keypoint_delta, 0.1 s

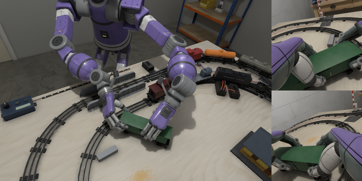R 7 585 419, 78 56 -29, -30 -9 -95, 47, tips 15 15 124, 21 77 125, 4 76 125, -12 74 122. L 85 589 391, -35 94 6, 39 9 92, 47, tips 15 -15 124, 21 -77 125, 4 -76 125, -13 -75 122. Camera 642, 5 70 72, 100 -7 0

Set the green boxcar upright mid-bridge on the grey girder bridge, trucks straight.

R500498500496499486505502514t502527494i499484497m500490497r500496499 L500498500494500487506502513t502473494i500516497m500508498r500504499
